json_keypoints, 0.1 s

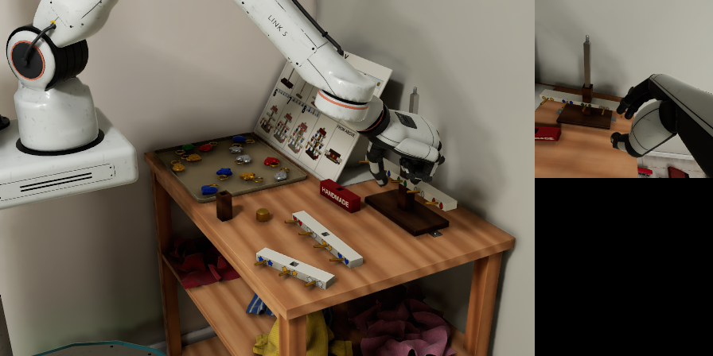R 631 -355 167, 19 34 -92, 96 -25 10, 42, tips 21 35 176, 34 98 178, 9 98 178, -14 57 94, -30 55 85. Camera -146 -1335 726, 41 81 -42, 89 -45 -1
{"arm": {"points": [608.9, -396.5, 277.4, 601.5, -347.8, 163.7, 661.2, -363.0, 170.1], "thumb": [21.1, 34.8, 176.2], "index": [33.9, 98.0, 177.9], "middle": [8.6, 97.9, 177.6], "ring": [-14.0, 56.7, 93.7], "little": [-30.1, 55.1, 84.6]}}

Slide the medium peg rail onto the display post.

{"arm": {"points": [565.0, -374.1, 252.3, 548.7, -338.7, 134.6, 609.4, -349.7, 139.2], "thumb": [21.2, 34.7, 176.2], "ring": [-13.6, 56.7, 93.5], "little": [-29.7, 55.1, 84.1]}}
